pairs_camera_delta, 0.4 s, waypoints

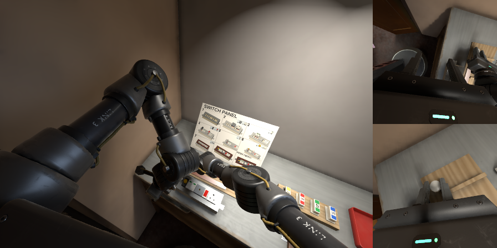R -65 215 871, -50 17 85, 70 -50 51, 26. L -120 262 603, -31 54 78, 50 -61 62, 64. Base. Camera 794, 0 -71 -70

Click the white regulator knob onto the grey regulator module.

R: position x=+14 y=-15 z=-41 rotation rx=+0.0 ry=-2.7 rz=-3.1 grip=-26 | L: position x=+0 y=+0 z=+0 | base forward=+0 left=+0 turn_left=+0.0
